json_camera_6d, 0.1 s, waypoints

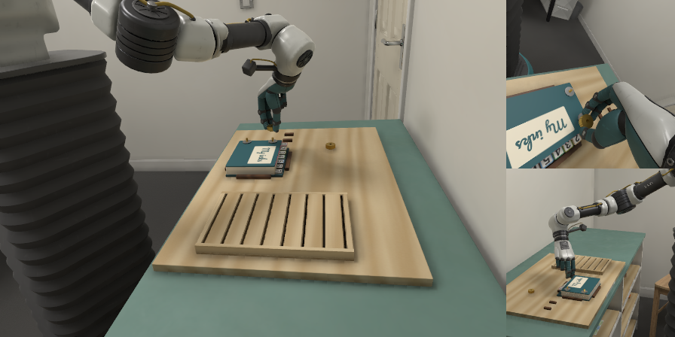R 49 -114 936, 9 90 42, -41 -35 84, 17, tips 15 28 125, 25 60 126, 6 59 125, -10 43 56, -22 42 51. Base. Camera 404, -9 -90 -43
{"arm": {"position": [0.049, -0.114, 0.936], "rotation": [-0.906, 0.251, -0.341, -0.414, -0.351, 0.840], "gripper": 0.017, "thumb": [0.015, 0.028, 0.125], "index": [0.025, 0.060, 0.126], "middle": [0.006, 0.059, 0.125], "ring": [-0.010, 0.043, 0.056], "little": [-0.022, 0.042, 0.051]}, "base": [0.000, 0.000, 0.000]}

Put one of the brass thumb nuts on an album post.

{"arm": {"position": [0.038, -0.115, 0.942], "rotation": [-0.863, 0.284, -0.418, -0.497, -0.327, 0.804], "gripper": 0.002, "thumb": [0.016, 0.046, 0.120], "index": [0.023, 0.049, 0.122], "middle": [0.006, 0.051, 0.122], "ring": [-0.010, 0.043, 0.056], "little": [-0.021, 0.041, 0.051]}, "base": [0.000, 0.000, 0.000]}
